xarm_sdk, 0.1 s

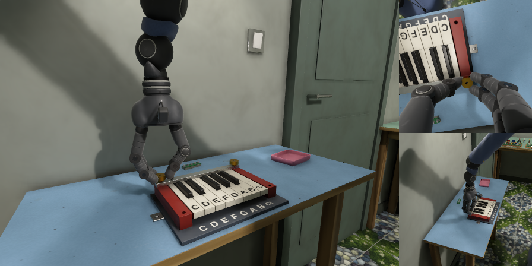R 543 -694 866, 0 -1 -100, 100 -8 0, 15, tips 0 -19 176, 15 19 178, -15 18 178. Base. Camera 608 -241 1047, -33 -92 -20, -94 34 -1
arm.set_servo_cartesian([543.3, -694.0, 866.4, -179.9, 0.4, 85.4])
arm.set_gripper_position(85)
arm.move_thumb(0.0, -19.1, 176.2)
arm.move_index(15.2, 19.0, 177.6)
arm.move_middle(-15.2, 18.3, 177.8)
base.move(0.0, 0.0, 0.0)

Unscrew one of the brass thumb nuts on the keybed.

arm.set_servo_cartesian([543.4, -694.3, 867.1, -179.8, 0.3, 103.9])
arm.set_gripper_position(2)
arm.move_thumb(0.0, -7.7, 171.4)
arm.move_index(15.2, 11.7, 175.1)
arm.move_middle(-15.2, 10.5, 175.1)
base.move(0.1, 0.0, 0.0)
